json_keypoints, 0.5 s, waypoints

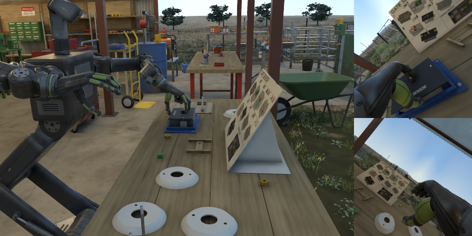R 330 -400 245, 67 19 -71, 69 18 70, 70, tips 15 5 125, 21 89 126, 4 89 125, -12 90 122, -27 91 108. L 465 152 61, 14 -3 -99, -99 1 -14, 61, tips 16 -7 125, 24 -82 125, 6 -84 125, -10 -43 56, -22 -42 51. Base. Camera 635 -1264 460, -12 95 -29, 99 12 -3
{"right": {"points": [248.9, -423.0, 330.7, 298.9, -408.6, 213.7, 360.7, -392.1, 276.3], "thumb": [15.1, 4.6, 124.6], "index": [21.0, 89.1, 125.7], "middle": [4.0, 89.1, 125.4], "ring": [-12.4, 90.1, 121.7], "little": [-27.4, 91.3, 108.1]}, "left": {"points": [447.9, 155.2, 179.4, 424.5, 152.1, 54.9, 505.2, 151.3, 66.4], "thumb": [15.8, -6.6, 124.5], "index": [23.9, -81.9, 125.5], "middle": [5.7, -84.3, 124.9], "ring": [-9.9, -43.2, 55.7], "little": [-21.9, -41.9, 50.6]}, "base": [0.0, 0.0, 0.000]}

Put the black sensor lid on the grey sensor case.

{"right": {"points": [248.8, -423.4, 330.4, 299.1, -408.8, 213.6, 360.5, -392.4, 276.2], "thumb": [15.2, 4.8, 124.1], "index": [21.0, 89.4, 125.6], "middle": [4.0, 88.3, 125.4], "ring": [-12.5, 89.9, 121.7], "little": [-27.5, 91.8, 108.2]}, "left": {"points": [448.8, 156.6, 173.0, 423.9, 152.5, 48.5, 506.4, 151.5, 60.0], "thumb": [15.8, -4.6, 124.5], "index": [23.8, -84.1, 125.6], "middle": [5.6, -86.6, 125.1], "ring": [-10.3, -42.6, 56.0], "little": [-21.6, -41.9, 50.5]}, "base": [-0.1, 0.4, 0.000]}
